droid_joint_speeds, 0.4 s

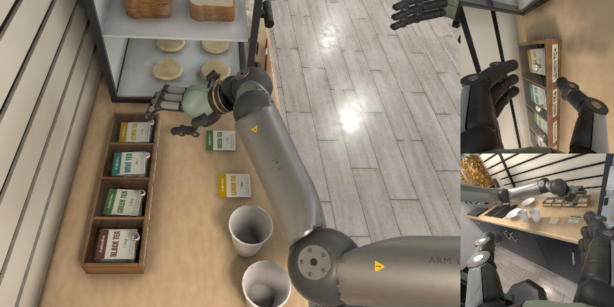R joints 13 56 3 119 -61 35 160, 467 -162 1206, 15 97 -17, 96 -19 -23, 126, tips 0 -75 145, 23 74 147, 0 74 147, -23 74 147. L joints 51 29 -52 76 -22 -73 93, 788 282 999, 67 40 -62, -53 -33 -78, 56, tips 0 38 145, 23 -36 147, 0 -36 147, -23 -36 147. Torso joints 822. Camera 323 617 1630, 38 -47 -80, -72 -69 6

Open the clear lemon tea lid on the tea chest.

[0.00, 0.00, 0.00, -0.01, 0.00, 0.00, 0.00, 0.00, 0.000, 0.000, 0.000, 0.000, 0.000, 0.000, 0.000, 0.000, 0.000, 0.000, 0.000, 0.000, 0.03, -0.04, 0.01, -0.09, -0.06, 0.04, -0.03, 0.56, 0.000, 0.000, 0.000, 0.000, 0.000, 0.000, 0.000, 0.000, 0.000, 0.000, 0.000, 0.000, -0.001]
